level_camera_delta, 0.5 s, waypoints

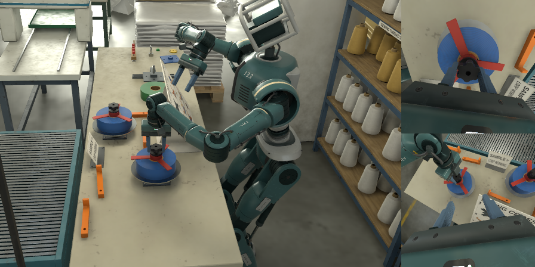R -33 804 1616, -43 78 -46, -72 1 70, 66. L -119 996 1439, -1 100 1, -100 -1 -7, 45. Base. Camera 1139, 3 54 84, 100 -6 0

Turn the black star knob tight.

R500500500 L500500500500544500491 B500500500
